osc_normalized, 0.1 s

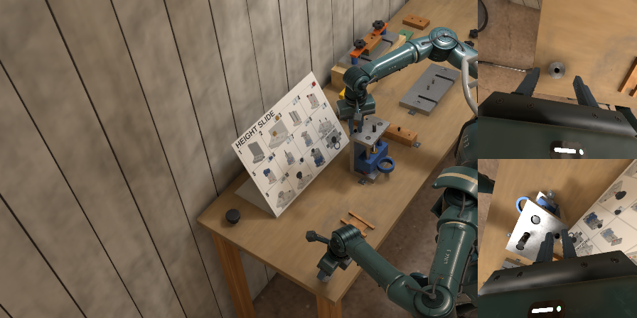R 481 32 198, 2 -1 -100, 67 74 1, 17. L 322 443 60, 31 -1 -95, -1 -100 0, 66. Base. Camera -235 1193 1531, 52 -46 -72, -77 -62 -15

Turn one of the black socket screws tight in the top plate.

[0.000, 0.000, 0.000, -0.002, -0.001, 0.330, 0.69, 0.000, 0.000, 0.000, 0.000, 0.000, 0.000, -0.20, 0.000, 0.000, 0.000]
